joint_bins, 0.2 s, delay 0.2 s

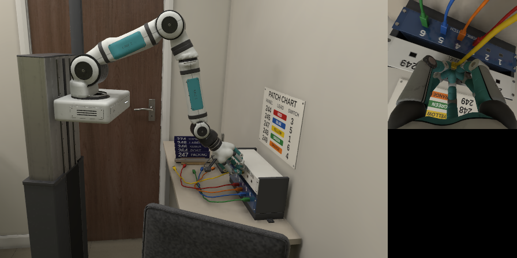R joints 1 54 113 -14 -34 -53, 675 28 151, 71 13 -69, 21 90 39, 4, tips 0 -16 143, 16 4 142, 6 8 141, -2 3 138, -6 -6 139. Torso joints 868. Base. Camera 500 -1167 651, -2 96 -27, 100 4 5

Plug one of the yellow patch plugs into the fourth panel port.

128 129 127 128 128 128 13 128 128 128 128 128 128 128 128 128 128 128 128 128 128 128 128 128 128 128
